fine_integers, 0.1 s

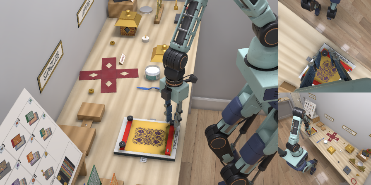R 437 149 51, 0 0 -100, -53 85 0, 32. Base. Camera 739 1319 1157, -11 -77 -63, -99 17 -3
43723,14892,5109,-8692,30146,-38,3195,0,0,0

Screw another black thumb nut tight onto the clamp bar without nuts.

43722,14892,5109,-15961,27005,-21,3195,-2,-15,0
